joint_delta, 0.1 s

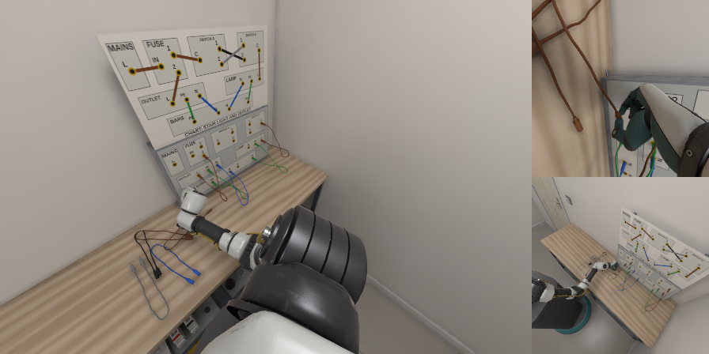R joints 16 16 74 -18 -48 -13, 538 -464 85, 6 -67 -74, 99 12 -3, 1, tips 18 33 107, 19 55 108, 7 44 64, -10 41 57, -21 41 52. Torso joints 462. Base. Head -67 43. Camera 24 -81 750, 29 -67 -68, -92 -39 0

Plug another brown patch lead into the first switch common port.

R474572628709452324499t500507495i502490494m500501499r499502499l500500500 B500500500
